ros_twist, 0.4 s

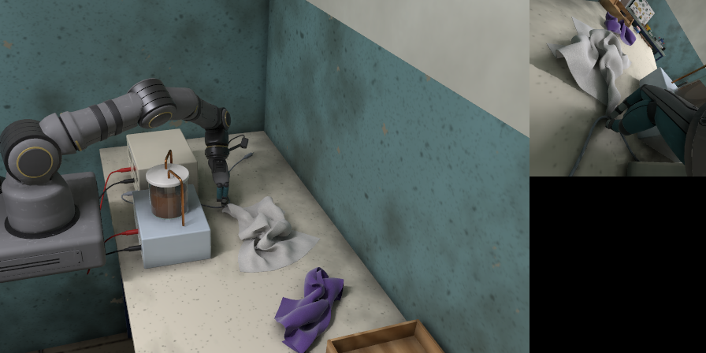R 490 164 19, 1 -1 -100, -21 -98 1, 0, tips 13 30 105, 14 48 106, 5 37 62. Base. Camera 178 -1083 836, 28 82 -50, 95 -30 4

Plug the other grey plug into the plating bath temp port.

twist: {linear: {x: 0.001, y: -0.007, z: -0.006}, angular: {x: -0.01, y: 0.09, z: 0.26}}
gripper: {position: 0.000}
thumb: {thumb_x: 0.000, thumb_y: 0.000, thumb_z: 0.000}
index: {index_x: 0.000, index_y: 0.000, index_z: 0.000}
middle: {middle_x: 0.000, middle_y: 0.000, middle_z: 0.000}
cmd_vel: {linear: {x: 0.000, y: 0.000}, angular: {z: 0.000}}
